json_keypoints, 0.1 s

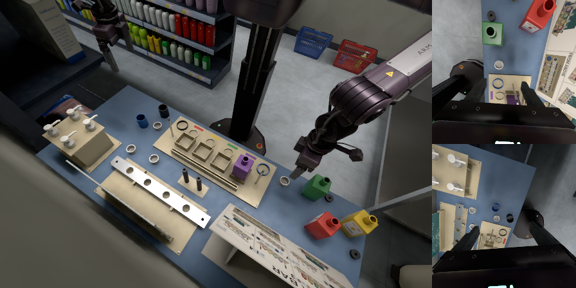R 464 -309 301, 0 0 -100, -93 -36 0, 110. L 442 373 174, 1 0 -100, 100 -3 1, 76. Base. Camera 825 272 719, -48 -25 -84, -53 85 4
{"right": {"points": [464.0, -309.6, 421.1, 525.0, -286.0, 301.4, 403.6, -332.5, 300.9]}, "left": {"points": [440.8, 372.8, 294.3, 489.5, 371.1, 174.7, 393.7, 374.1, 174.0]}, "base": [0.0, 0.0, 0.000]}

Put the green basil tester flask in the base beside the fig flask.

{"right": {"points": [464.2, -309.9, 420.7, 525.2, -286.3, 300.9, 403.8, -332.8, 300.5]}, "left": {"points": [424.4, 431.5, 293.9, 472.0, 429.7, 173.8, 376.2, 433.4, 174.0]}, "base": [0.0, -0.2, 0.000]}
